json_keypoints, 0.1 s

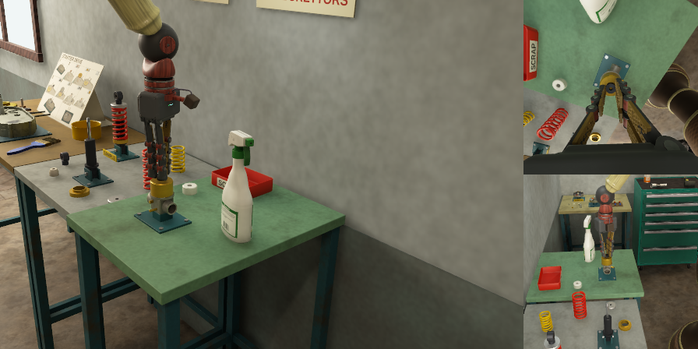R 658 -8 130, 0 0 -100, -87 -49 0, 19. Camera 140 -963 539, 61 71 -36, 77 -64 5
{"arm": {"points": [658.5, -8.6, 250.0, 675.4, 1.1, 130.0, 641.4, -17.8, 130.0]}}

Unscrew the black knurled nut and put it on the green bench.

{"arm": {"points": [657.7, -8.3, 250.2, 666.2, 4.1, 130.2, 649.8, -20.8, 130.2]}}
